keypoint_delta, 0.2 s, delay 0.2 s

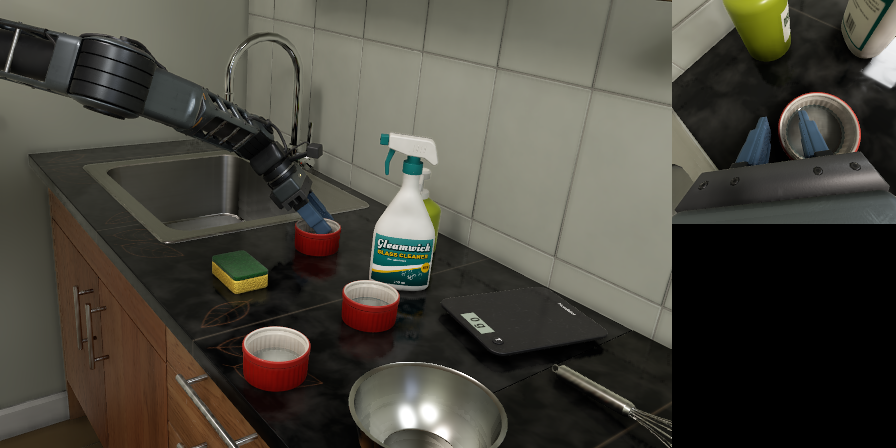R 13 484 1209, 68 73 -5, -8 1 -100, 40. Camera 1370, 3 37 93, 100 -8 0

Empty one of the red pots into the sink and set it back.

R499501500499499461505498541
